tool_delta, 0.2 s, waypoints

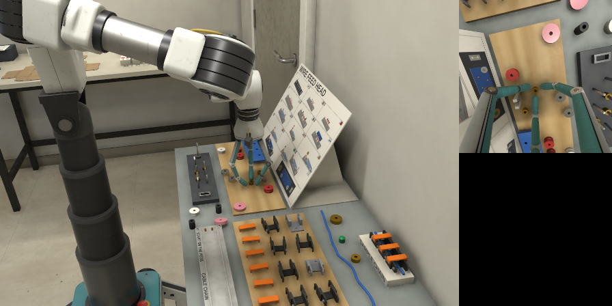R 26 696 1081, 0 100 0, -84 0 54, 25, tips 0 -19 200, 17 9 200, -17 9 200. Camera 715, -3 49 87, 100 5 0

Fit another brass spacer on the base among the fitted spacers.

R499500503500500500501t500501500i501501500m500500500
